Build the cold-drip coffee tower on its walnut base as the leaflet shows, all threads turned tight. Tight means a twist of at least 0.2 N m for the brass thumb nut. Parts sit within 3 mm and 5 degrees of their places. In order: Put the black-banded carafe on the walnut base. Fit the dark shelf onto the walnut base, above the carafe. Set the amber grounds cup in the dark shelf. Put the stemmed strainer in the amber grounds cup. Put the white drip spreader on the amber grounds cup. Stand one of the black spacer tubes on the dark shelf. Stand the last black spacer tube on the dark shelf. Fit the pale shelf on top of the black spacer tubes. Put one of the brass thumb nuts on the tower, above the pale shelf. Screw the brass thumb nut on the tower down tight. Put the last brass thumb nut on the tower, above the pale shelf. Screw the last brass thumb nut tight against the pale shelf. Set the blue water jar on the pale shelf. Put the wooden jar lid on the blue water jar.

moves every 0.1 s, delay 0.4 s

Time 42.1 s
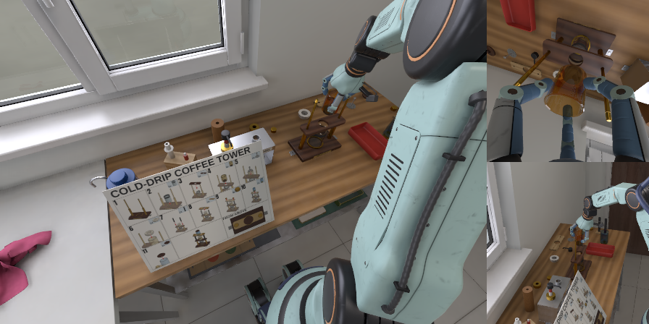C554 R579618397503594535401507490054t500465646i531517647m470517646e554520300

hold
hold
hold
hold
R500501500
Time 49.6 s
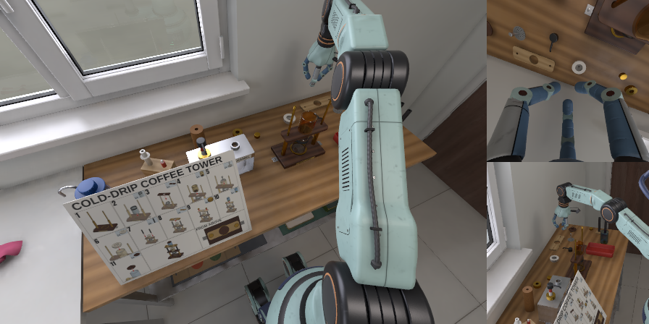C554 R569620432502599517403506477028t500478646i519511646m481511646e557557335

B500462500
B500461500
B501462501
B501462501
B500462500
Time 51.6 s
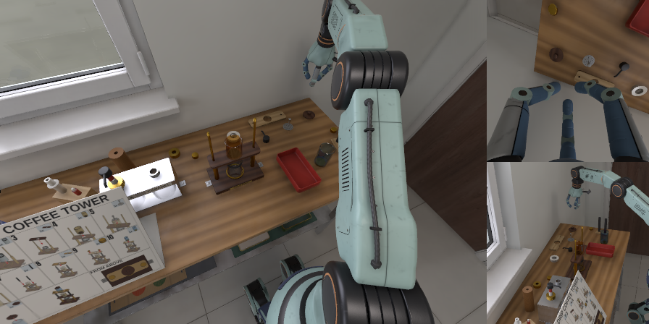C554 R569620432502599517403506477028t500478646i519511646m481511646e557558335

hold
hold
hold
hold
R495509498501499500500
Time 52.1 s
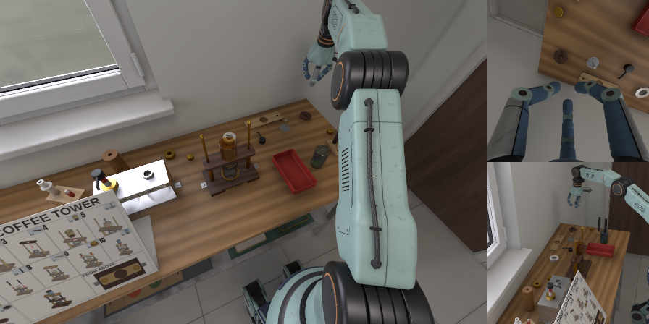C554 R569620432502599517403506477028t500478646i519511646m481511646e557558335

R488521494502498500500
R481533491502496499500
R476542490501494499500
R471550491497493500500
R471554493492493500500
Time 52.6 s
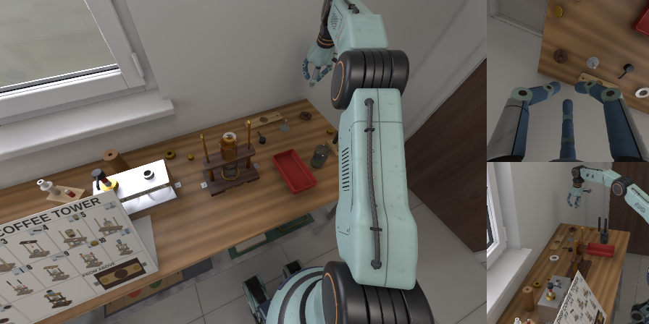C554 R567623431502598518403506477028t500478646i519511646m481511646e555554333

R477550497488493500500
R485543500487494501500
R493534500491497501500
R497524500495499500500
R499511500
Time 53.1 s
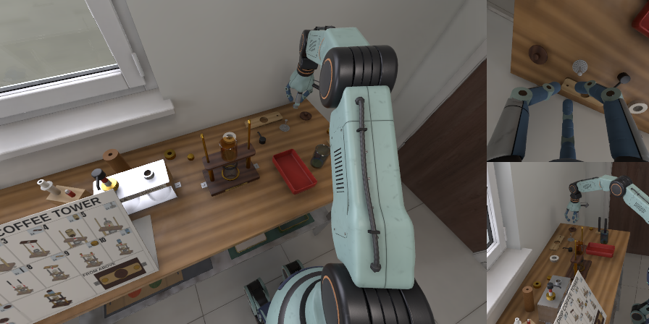C554 R554648427501599511406505465028t500478646i519511646m481511646e549562337

hold
hold
hold
hold
hold
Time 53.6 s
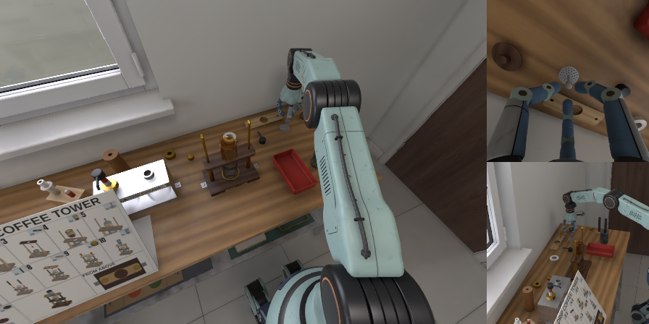C554 R550662426500600499408500461028t500478646i519511646m481511646e549577342

hold
R500507500
R500513499t500504500i496498500m504498500
R499515499
R499512500t500504500
R500507500t500502499i497499499m502499499
Rt500505498i493496497m506496497
Rt500501499i498499499m502499499
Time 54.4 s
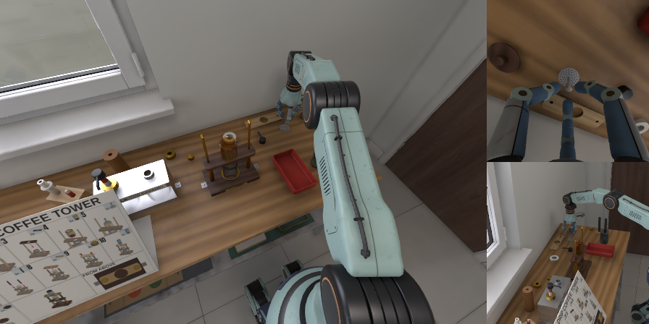C554 R551664426500600499408500461027t500479646i518510646m482510646e549578342

Rt500503499i496497498m505498498
Rt500501502i499499502m501500502
hold
Rt500498501i502501501m498501501
Rt500501498i497499497m502499498
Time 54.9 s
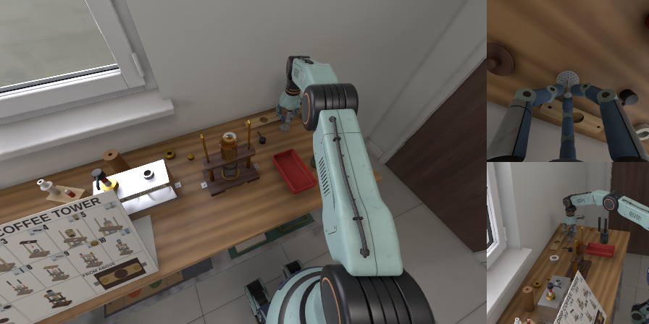C554 R550668426500600499408500461013t500485645i511507645m488507645e549579343

Rt500502498i497498497m503498497
Rt500505498i495497498m505497498
Rt500505499i495497499m505497499
Rt500505499i494497498m506497498
Rt500506498i493496497m507496497
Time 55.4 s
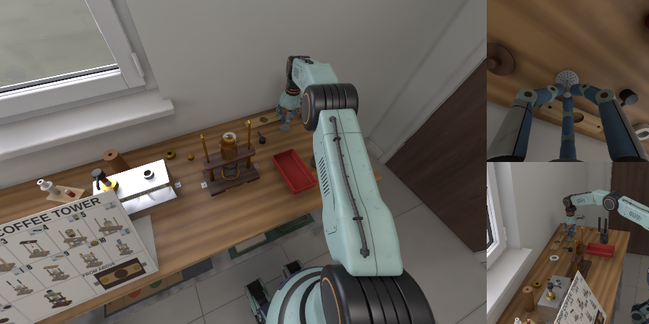C554 R550668426500600499408500461011t500485645i510506645m489507645e549579343

hold
R500498500
R499489499m507496496
R496479498500499500500i493495496
R489468494500497500500t500506497
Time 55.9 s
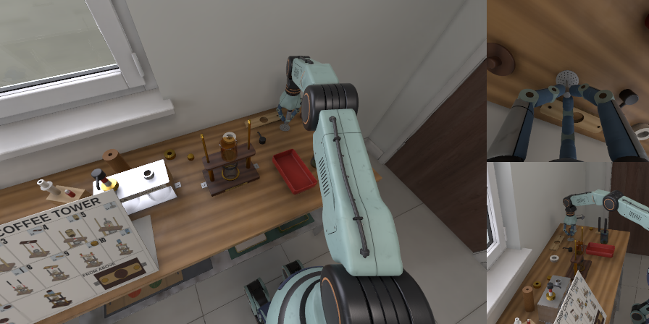C554 R550668426500600499408500461009t500487646i510506646m490506646e549579343

R482461488500496500500m508496496
R474454483500495500500t500507497i492495495m508495496
R469450480500493500500
R464451478500492500500i491495495m509495495
R461453476499492499500
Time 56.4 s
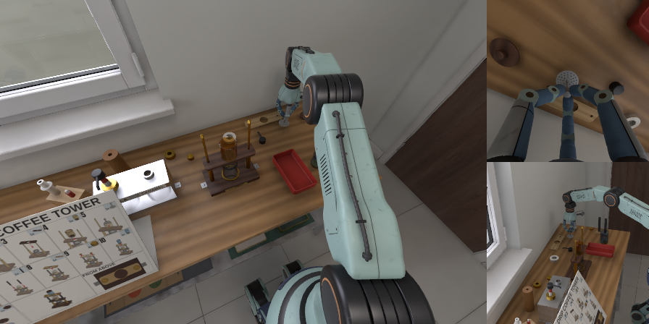C554 R547657424500600500409500458009t500487646i510506646m490506645e547572341

R459457473499491499500t500508496
R457461471499490500500
R456465469499490500500
R456469466499490500500
R458474460499490500500
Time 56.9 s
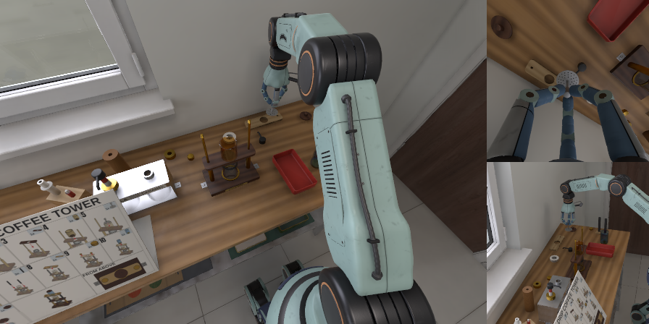C554 R528631413501600500416501446008t500487646i509506645m490506646e538549329

R461479454500490500500
R466486448500491500500
R471491445499491500500
R478496450499493500500
R483500456499495500500
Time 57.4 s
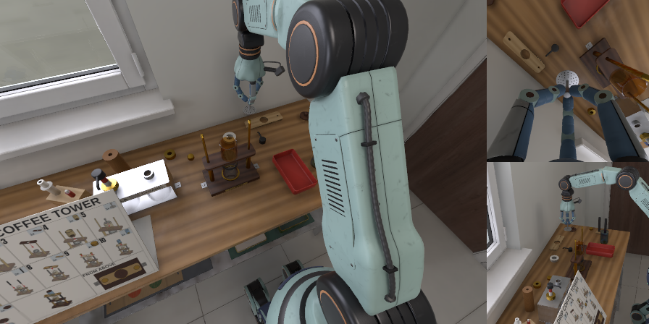C554 R502613391502600501429502429008t500487646i509506645m490506646e529529309

R488503466499496500500
R491503476499497500500
R493506483499498500500
R495507488
R498505493499499500500
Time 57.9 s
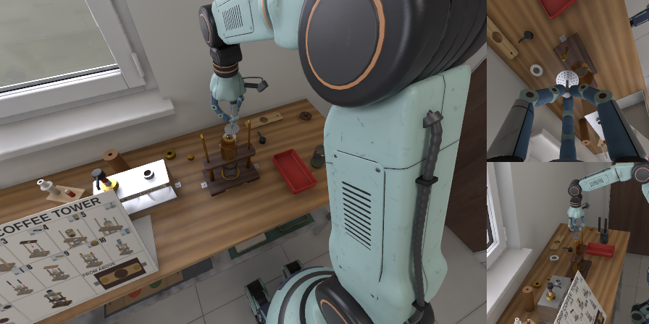C554 R491610367502600501438502422008t500487646i509506645m490506646e528519294

hold
hold
hold
hold
R500501501
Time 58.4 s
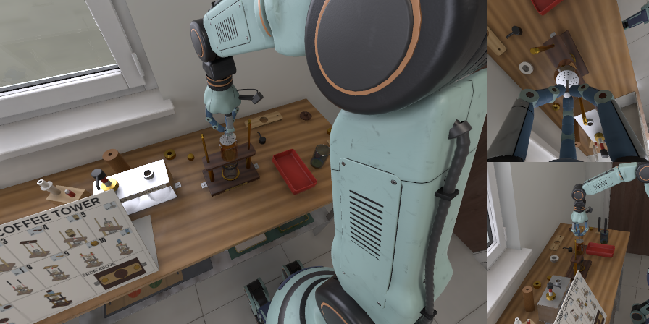C554 R488613359502600500440501420008t500487646i509506645m490506646e529516290

R501503502
R501505501
R501505500501500500500
R500505500
R500505500
R500505500
R500505500
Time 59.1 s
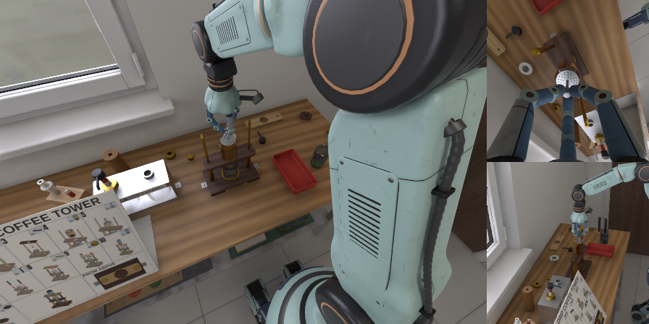C554 R489615360502600500440501420008t500487646i509506645m490506646e528517290

R500505500
R500505500
R500505500
R500505500
R500504500
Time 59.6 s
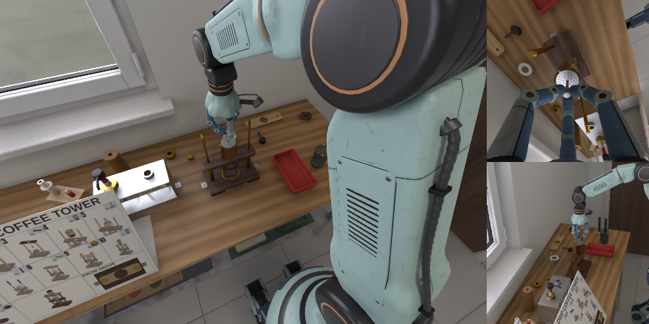C554 R489617360502600501440502420008t500487646i509506645m490506646e528517291

hold
hold
Rt500507497i491494495
hold
R500505500
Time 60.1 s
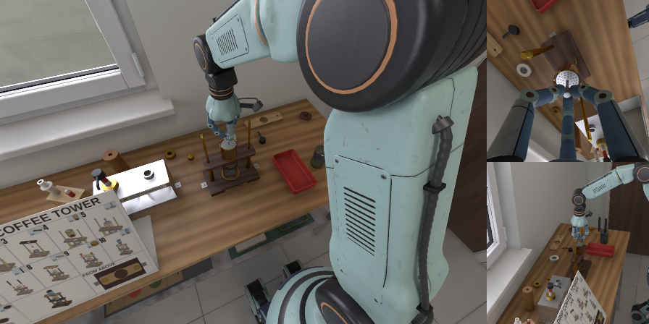C554 R489620360502600501440502420008t500487646i509506645m490506646e528518292

R499514500
R499520501
R500521501
R501515500500500499500
hold
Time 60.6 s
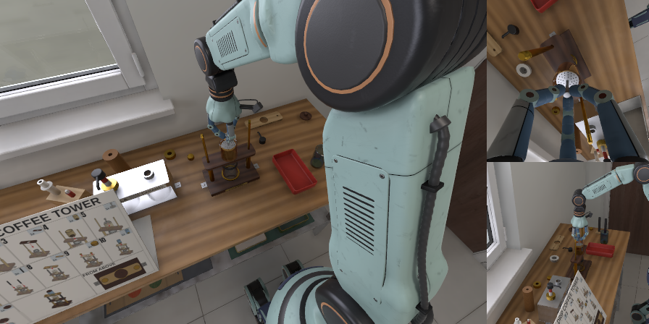C554 R488622360502600501440502420008t500487646i509506645m490506646e527518293

R499501500500500500500
hold
R500500500
hold
Rt500504498i495497497m505497497
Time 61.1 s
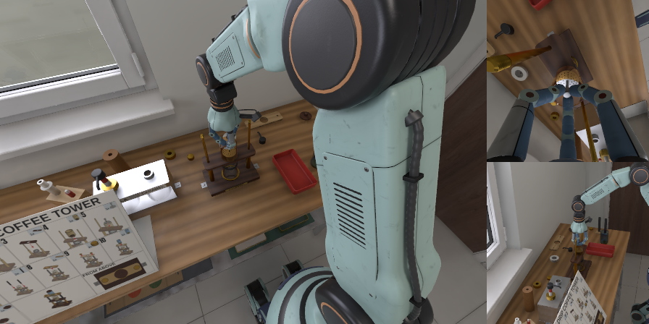C554 R489629360503600500440502420008t500487646i509505645m490506645e525520295

Rt500499500i499500500m501500500
Rt500498500i502501500m498501500
hold
R500499500
hold
R500499500
R500499500i501501500
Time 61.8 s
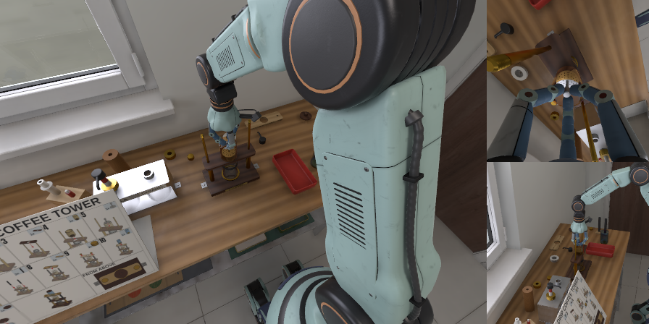C554 R489629360503600500440502420012t500485646i510506646m489507646e525520295

Ri502501501m499501501
hold
Ri502501501m498501501
R500495501501500501500t500496500i505503500m496502500
R500485502502500502500m496502500
R500478507507501504500t500488500i510506500m490506500
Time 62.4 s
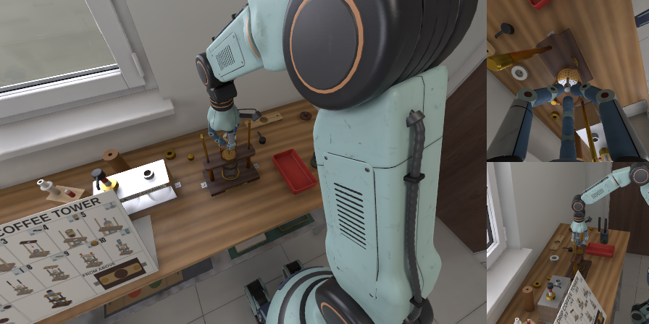C554 R489628360503600501440502420014t500485646i512507646m488507646e526520295

R500477515513503508500t500478500i519511500m481511500
R500483524516503510500t500476500i521512500m478512500
R499491533515503510500t500483500i516509500
R497502541510504507500
R494514548503504503500m497502500
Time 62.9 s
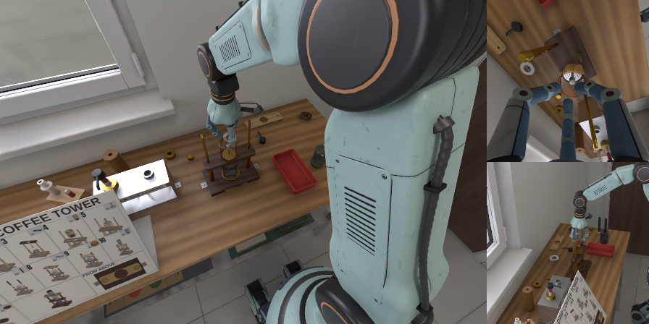C554 R488620364496599511438507422038t500472646i523513646m477513646e529516290

R494527550498504499500
R496540547494504497500
R497550541492504497500
R498556534490504496500
R499557528490503495500
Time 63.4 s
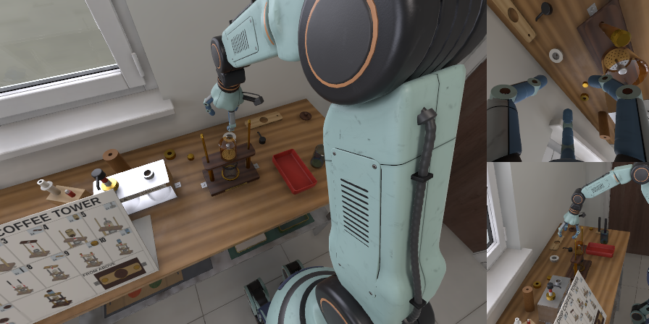C554 R486624387489596525432511427073t500455646i538522646m461522646e527523301

R500555523491502496500
R500548517492502497500
R500539513494502498500
R500531509497501498500
R501525505498500499500
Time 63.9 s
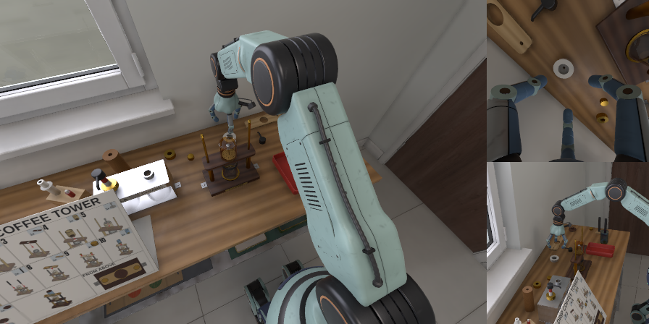C554 R486650403497600508429504430074t500455646i538522646m461522646e519547323

R500516502
R500507501
hold
hold
hold
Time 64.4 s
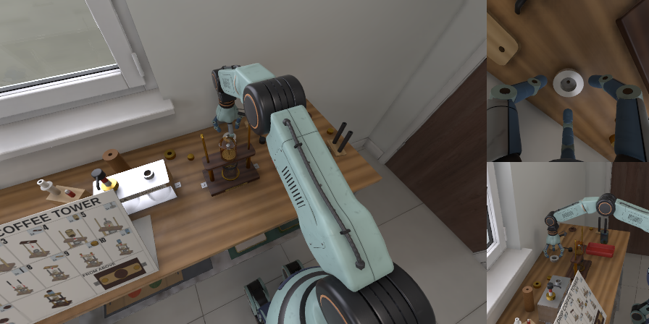C554 R486669408500600499427499431074t500455646i538522646m461522646e516570334

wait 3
R500507500
R500514499t500505500i496498500m504498500
R500516499
R500513500t500502500i498499500m502499500
R500507500t500505499i493496499m507496499
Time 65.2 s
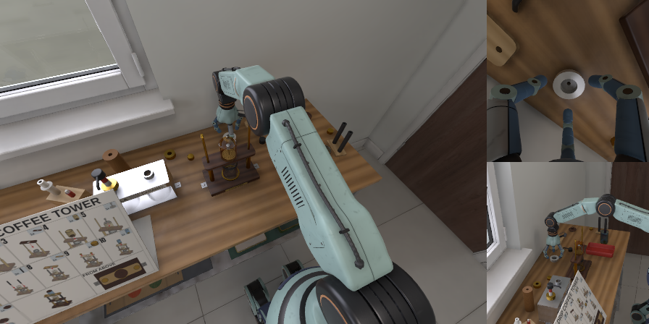C554 R486670408500600500428500431074t500455646i538522646m461522646e516571334

Rt500502500i497498500m503498500
Rt500507499i492495498m508495498
Rt500504501i497498501m504498501
Rt500511501i492495501m508495501
Rt500501500i498499500m502499500
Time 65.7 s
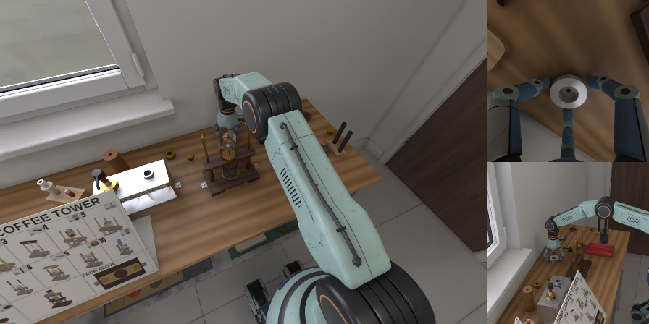C554 R486676408500600500428500431065t500460646i535520646m465520646e516575335

R500501500t500504498i492496497m507495497
Rt500508496i487493494m513492494
hold
Ri489494496
hold
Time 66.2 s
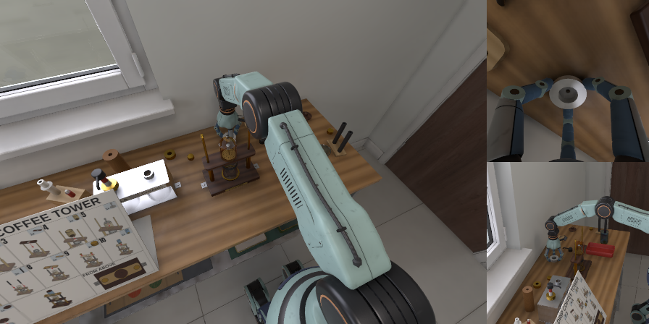C554 R486676408500600500428500431053t500465647i530517647m470517647e516575335

Rm512494496
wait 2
R500489500
R500476498
R501464495
R501455491500499500500
R501445488500498500500
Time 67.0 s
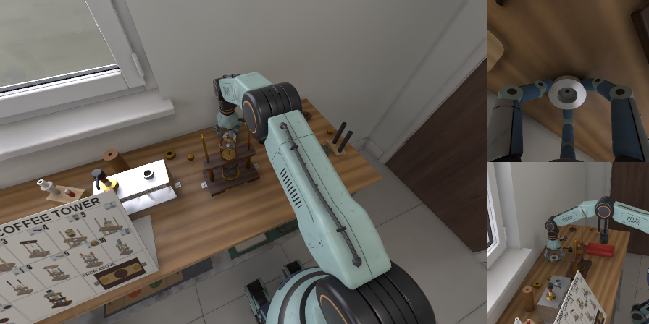C554 R486676408500600500428500431051t500466646i529516646m471516646e516575335

R501439485500497500500
R501438480500497500500
R501440474499497499500
R501443467499496499500
R501448460499496500500
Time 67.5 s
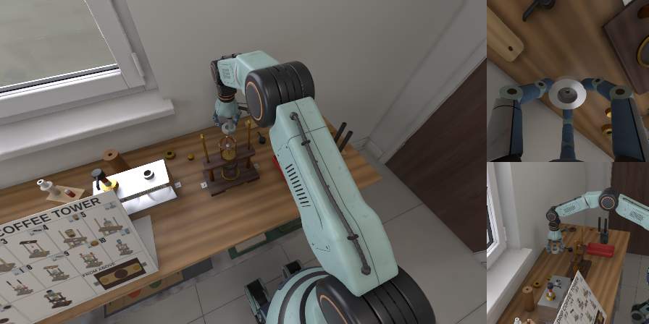C554 R486655405500600500429500430051t500466646i529516646m471516646e517559329

R502456455499496500500i488495497
R503465452499495500500
R503482454499496500500
R503497459499497500500
R503509465499497500500
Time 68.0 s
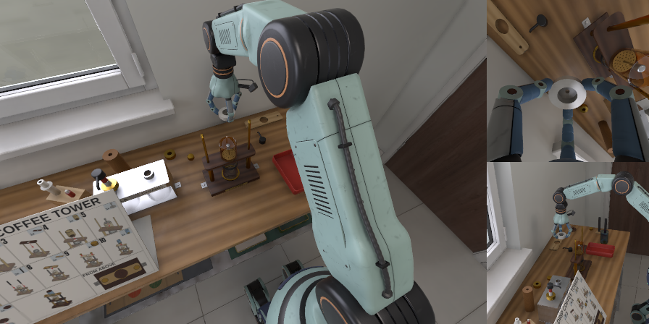C554 R487624389500600501433500426051t500466646i529516646m471516646e522534313

R503514472499497500500
R502515480
R501514489
R501509496
R500503499500499500500
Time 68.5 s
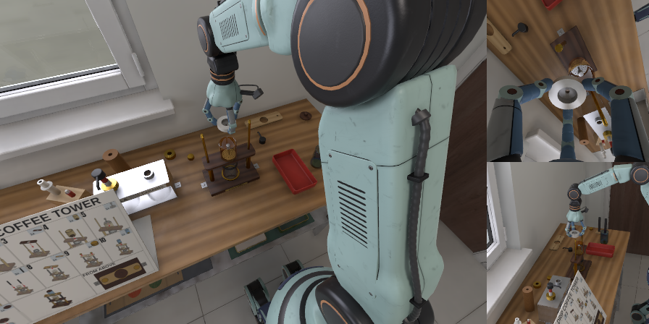C554 R489617364499600500439500421051t500466646i529516646m471516646e528518293

hold
hold
hold
R500501500
R499503500
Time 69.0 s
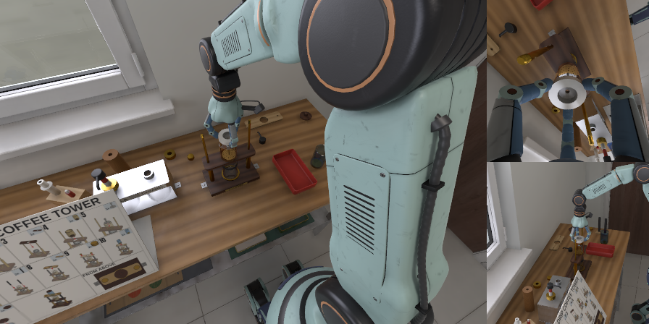C554 R489621360499600500440500420051t500466646i529516646m471516646e528518292

R499505500
R499505500
R500505500i487496496
R500505500
R500505500
R500505500
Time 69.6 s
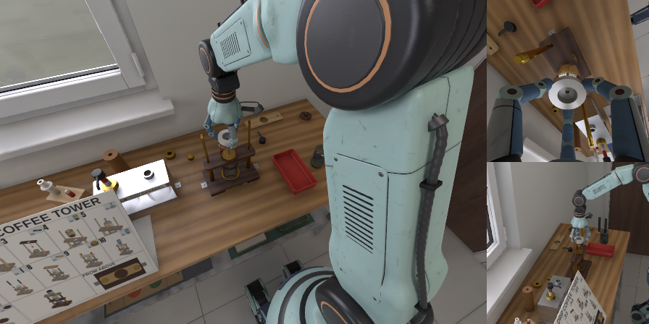C554 R489623360499600500440500420051t500466646i529516646m471516646e528518293

R500505500
R500504500
R500505500
R500505500
R500504500
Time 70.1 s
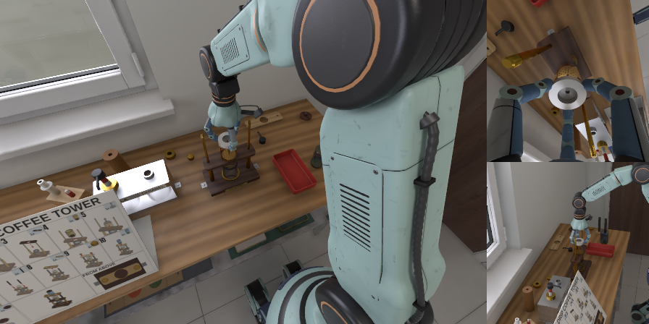C554 R489626360499600500440500420051t500466646i528517646m471517646e527519294

R500500500i489494496m513494496
hold
hold
hold
hold
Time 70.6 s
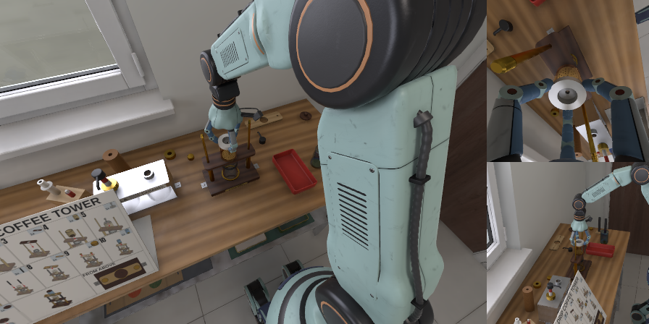C554 R488627360499600500440500420051t500466646i528517646m470516646e527520295

hold
Rt500505499i492496498m509496498
Rt500501500i498499500m502499500
Rt500498500i501501500m499501500
Rt500497500i503502500m497502500
Rt500493500i506504500m494503500
Rt500493500i508505500m493504500
Ri506503500m495503500
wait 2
Ri501500501
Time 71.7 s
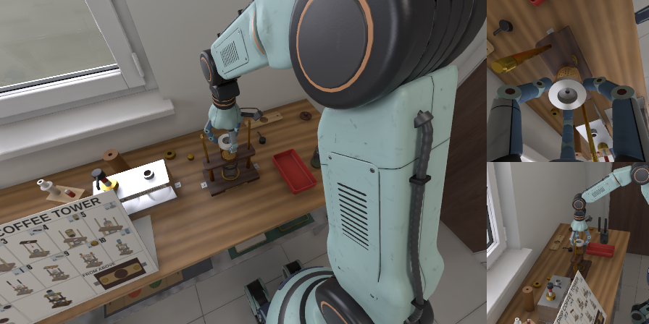C554 R489627360499600500440500420059t500462646i531519646m468519646e527519295

Rt500500501
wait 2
R501489503501502500500
R502476507503504501500t500506500i495497500m505497501
R505465517507507504500t500512500i489494500m510494501
R509459526511512506500t500513500i489494500m510494500
R513459531513515507500t500512500i489494500m511494500
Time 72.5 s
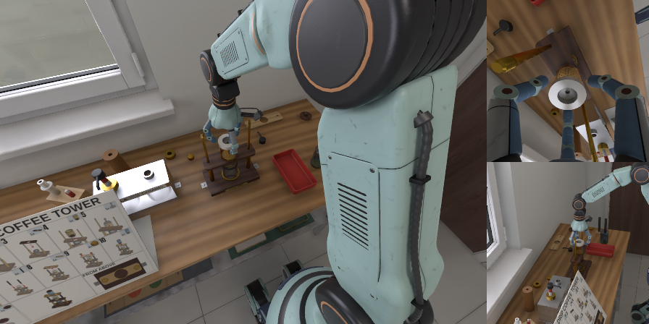C554 R489625361499600501439500420071t500457647i538522647m463521646e527519294

R518462532513516507500t500503499i496498499m505498499
R530470528510518506500t500507498i492495497m509495497
R542478525506520506500t500503499i497498499m502499499
R554488521503522505500t500506499i493496498m506496498
R562497517501522503500t500500501i500500501m500500501
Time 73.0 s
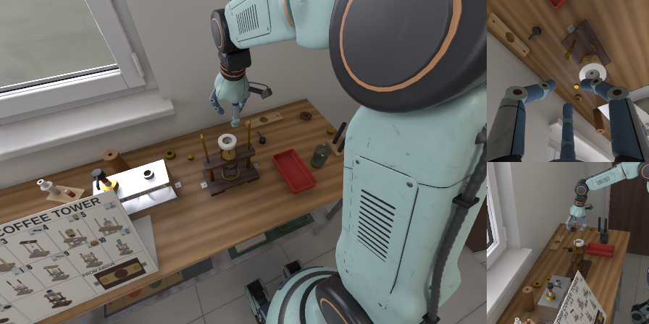C554 R493607373492598518425506434043t500472647i526515647m474515647e532515288

R566503513499522502500t500502500i498499500m503498500
R566509510497521502500t500498501i503502502m497501502
R565514510496520501500i502501501m498501501
R565518512495520501500m498501501
R563523512494519501500
